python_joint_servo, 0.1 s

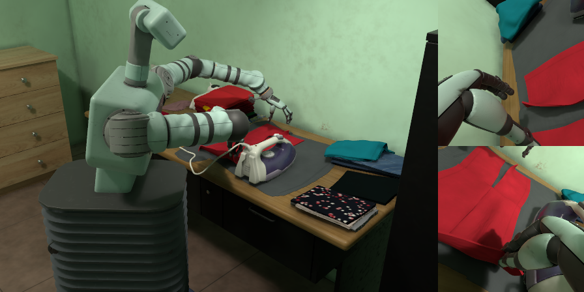R joints 103 -7 -91 77 -147 69 -103, 352 285 53, -16 14 -98, 86 50 -7, 0, tips 12 36 105, 19 44 106, 4 40 105. L joints 42 87 -46 68 126 -41 -32, 558 573 76, 10 11 -99, -94 32 -6, 73, tips 13 5 104, 18 -78 106, 3 -82 105. Torso joints 182. Camera 331 -1213 788, -2 91 -42, 100 2 -1
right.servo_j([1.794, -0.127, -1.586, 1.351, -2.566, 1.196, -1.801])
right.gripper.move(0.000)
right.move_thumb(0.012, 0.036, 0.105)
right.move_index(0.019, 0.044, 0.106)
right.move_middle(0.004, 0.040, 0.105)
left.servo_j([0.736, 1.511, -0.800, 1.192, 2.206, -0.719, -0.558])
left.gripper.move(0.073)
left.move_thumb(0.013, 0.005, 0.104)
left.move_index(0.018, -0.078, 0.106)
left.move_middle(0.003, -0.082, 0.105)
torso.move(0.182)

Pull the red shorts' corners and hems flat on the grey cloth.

right.servo_j([1.795, -0.127, -1.586, 1.351, -2.567, 1.198, -1.800])
right.move_thumb(0.020, 0.080, 0.074)
right.move_index(0.014, 0.012, 0.086)
right.move_middle(0.004, 0.028, 0.096)
left.servo_j([0.748, 1.474, -0.778, 1.141, 2.236, -0.779, -0.629])
left.gripper.move(0.055)
left.move_thumb(0.013, -0.004, 0.104)
left.move_index(0.018, -0.067, 0.106)
left.move_middle(0.003, -0.070, 0.105)
